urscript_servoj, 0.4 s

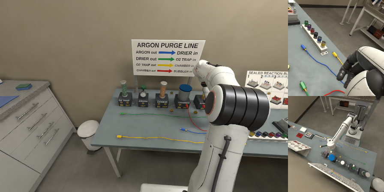R joints 14 23 83 -67 109 109, 571 -271 978, 19 -17 -97, -85 -53 -7, 24, tips 23 35 155, 24 99 156, 8 62 106, -14 57 94, -30 56 85. Torso joints 412. Base. Camera 28 160 1491, 79 4 -62, 6 -100 0
servoj([0.2408, 0.4012, 1.4512, -1.1702, 1.9103, 1.9006])
rq_move(209)
set_thumb([0.023, 0.035, 0.155])
set_index([0.024, 0.099, 0.156])
set_middle([0.008, 0.062, 0.106])
set_ring([-0.014, 0.057, 0.094])
set_little([-0.030, 0.056, 0.085])
set_torso([0.412])
set_base([0.000, 0.000, 0.0000])

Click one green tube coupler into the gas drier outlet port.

servoj([0.3152, 0.5739, 1.2302, -1.1512, 2.0536, 1.9917])
set_thumb([0.024, 0.035, 0.155])
set_index([0.024, 0.098, 0.156])
set_base([0.000, 0.000, 0.0001])
